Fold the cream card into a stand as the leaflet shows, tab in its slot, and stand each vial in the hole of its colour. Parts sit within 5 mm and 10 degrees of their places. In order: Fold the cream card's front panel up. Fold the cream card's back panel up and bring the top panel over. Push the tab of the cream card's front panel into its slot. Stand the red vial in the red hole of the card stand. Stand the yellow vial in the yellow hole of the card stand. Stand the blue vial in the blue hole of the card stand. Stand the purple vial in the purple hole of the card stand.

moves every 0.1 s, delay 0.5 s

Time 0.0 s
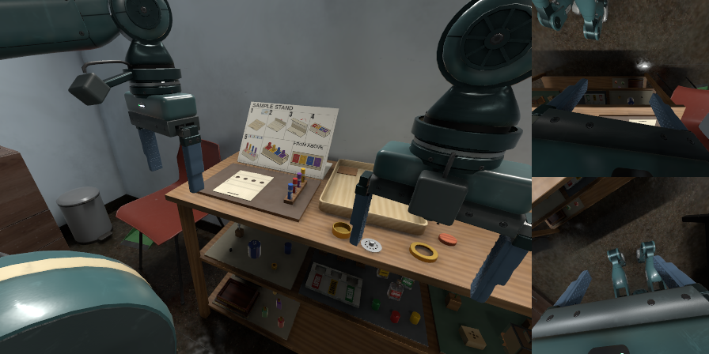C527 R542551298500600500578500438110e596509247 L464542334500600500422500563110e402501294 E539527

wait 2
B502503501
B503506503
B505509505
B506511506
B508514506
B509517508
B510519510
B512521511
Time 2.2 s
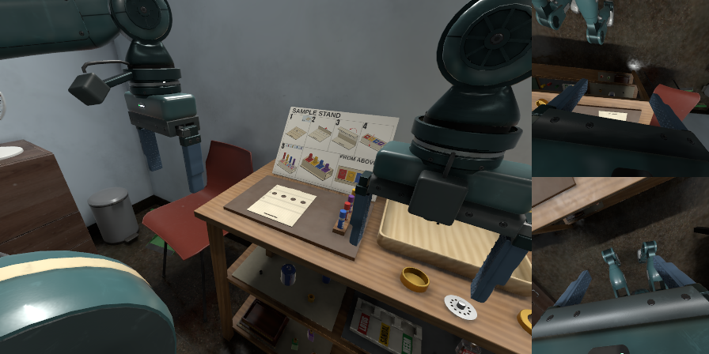C527 R542551298500600500578500438110e596509247 L464542334499600500422500563110e402501294 E539527

B521539520
B521539520
B521539519
B522540519
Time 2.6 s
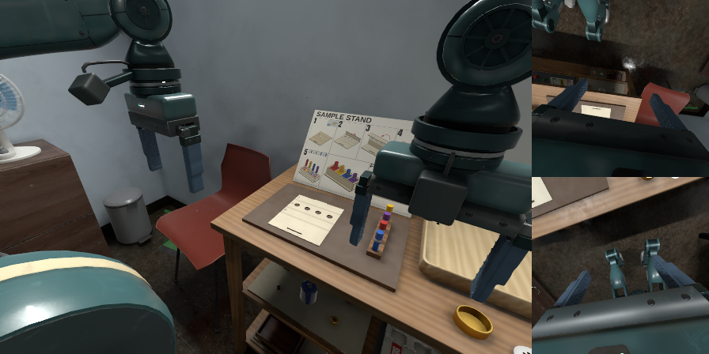C527 R542551298500600500578500438110e596509247 L464542334500600500422500563110e402501294 E539527

B521539519
B521539519
B520538518
B520537518
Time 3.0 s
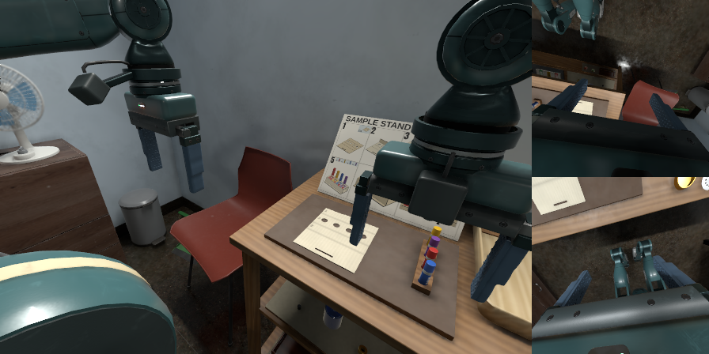C527 R542551298500600500578500438110e597509244 L464542334500600500422500563110e404501292 E539527

B519535517
B518533516
B517532516
B516530515
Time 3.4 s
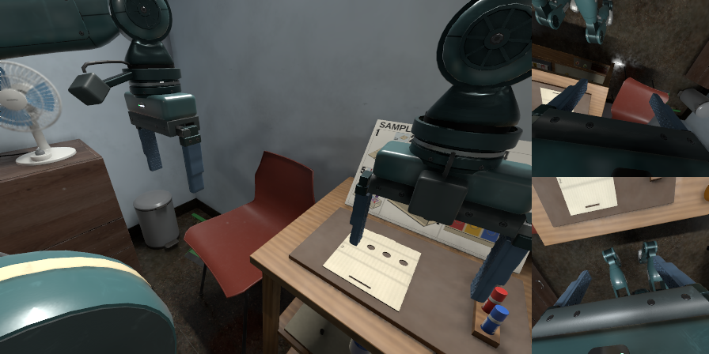C527 R542551298500600500578500438110e596509247 L464542334500600500422500563110e402501294 E539527

B515528514
B515526513
B513524512
B512522511
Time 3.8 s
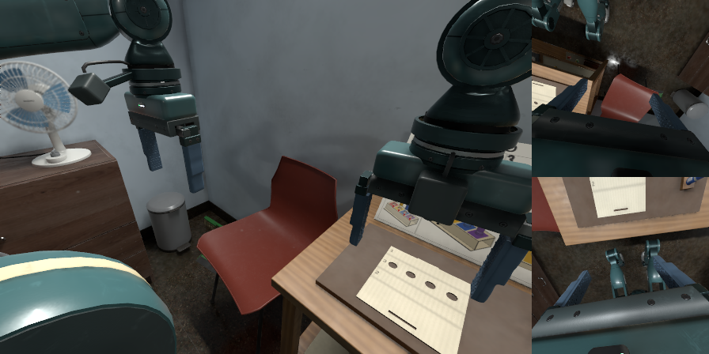C527 R542551298500600500578500438110e597509245 L464542334500600500422500563110e403501292 E539527

B510519509
B509517508
B508514507
B507511506
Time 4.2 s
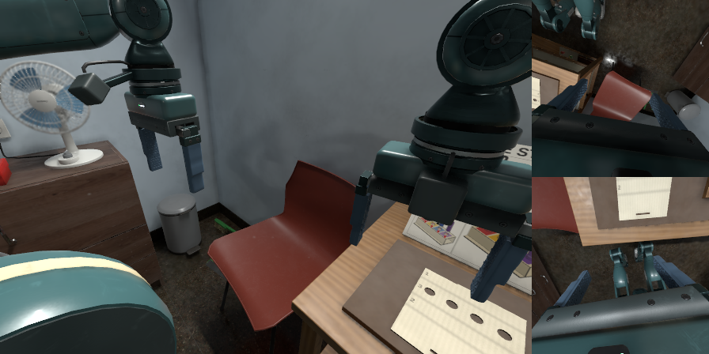C527 R542551298500600500578500438110e597509245 L464542334500600500422500563110e403501293 E539527

B505509504
B503506502
B501503501
hold
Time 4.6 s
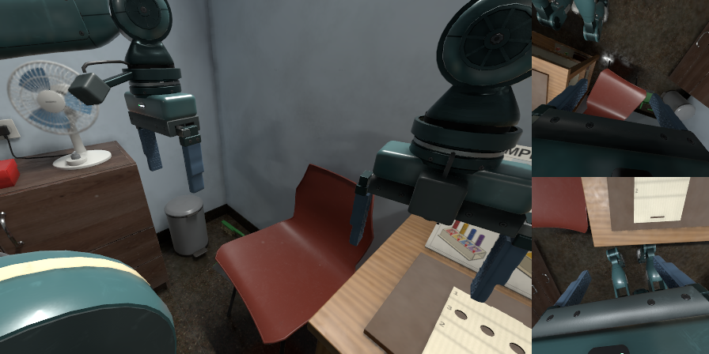C527 R542551298500600500578500438110e596509246 L464542334500600500422500563110e403501293 E539527

hold
hold
hold
E498500
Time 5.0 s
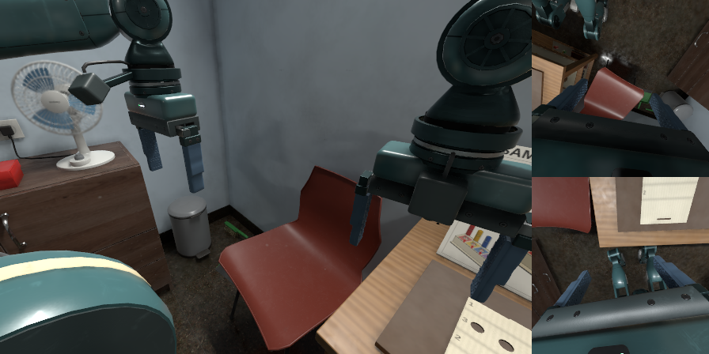C527 R542551298500600500578500438110e596509247 L464542334500600500422500563110e402501294 E539527

E483504
E455511
E421519
E390526
E370530
E364532
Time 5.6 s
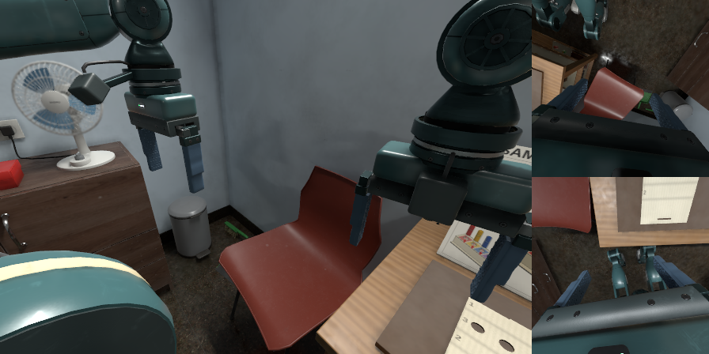C527 R542551298500600500578500438110e596509247 L464542334500600500422500563110e402501294 E539527

E371530
E391526
E423518
hold
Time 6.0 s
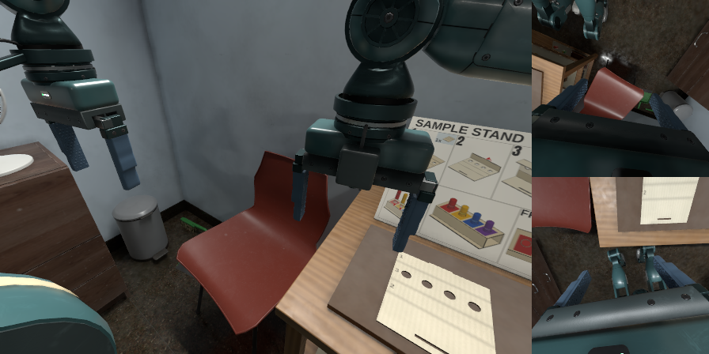C531 R521549307500600500593500462110e587507273 L436541319500600500408500539110e388499264 E523530

hold
hold
hold
hold
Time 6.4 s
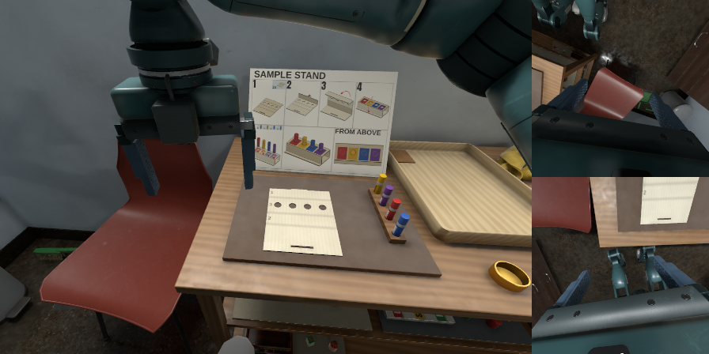C538 R481547307500600500599500512110e555505310 L400538277500600499401500489110e386497205 E494537

hold
hold
Le496504501
Le488513503
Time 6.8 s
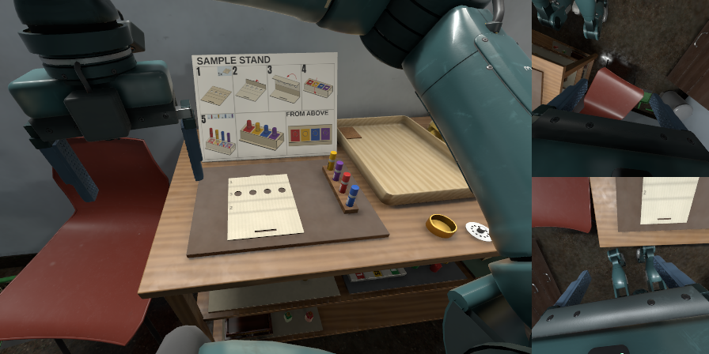C540 R466546302500600500595500531110e538504319 L393537256500600499405500470110e393496183 E482540

Le482520505
Le481522507
Le482521508
R503502505500500501460 L500501501500499498460
R507507514500501503460 L499504505502496496460
R513512525499502506460 L499506509503493493460
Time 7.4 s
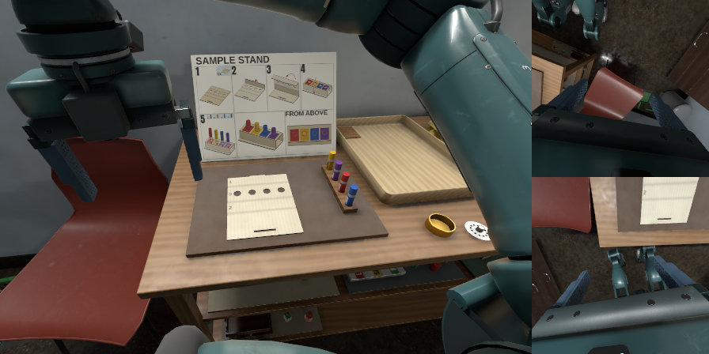C540 R465546302500600500595500532110e538504319 L393537256500600499405500469110e391498183 E482540

R517515535498502508460 L498508513505491489460
R520518542498502509460 L498511517506489487460
R523521547499503510460 L498512519507487485460
R526522551499503511460 L499512521508485484460
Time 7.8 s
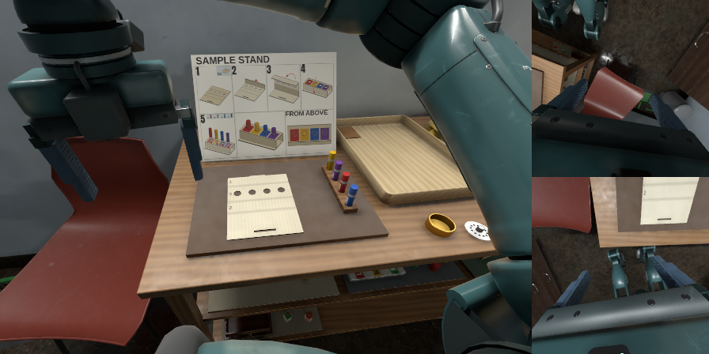C540 R466546303499600500595501532107e539504320 L393538256501600500405501469107e384506186 E482540

R526522551498503511460e544525502 L499512523508485484460
R526522552498504511460 L500512525506485483460
R525522551499503511460 L501513525504486482460
R525523552499503512465 L502512525502488483465
